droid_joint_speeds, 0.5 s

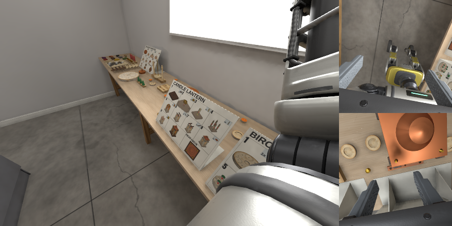R joints 145 30 75 106 46 64 -42, 18 -593 1131, -1 0 -100, -100 0 1, 62. L joints 157 31 -107 83 146 -115 57, 305 152 1414, 0 0 -100, 0 -100 0, 110. Torso joints 488. Base. Head -35 40. Camera 110 -49 1371, 63 -44 -64, -57 -82 0

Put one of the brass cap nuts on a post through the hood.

[0.00, 0.00, 0.00, 0.00, 0.00, 0.00, 0.00, 0.43, 0.00, 0.00, 0.00, 0.00, 0.00, 0.00, 0.00, 0.00, 0.000, 0.294, 0.000, -0.008, 0.00, 0.00]
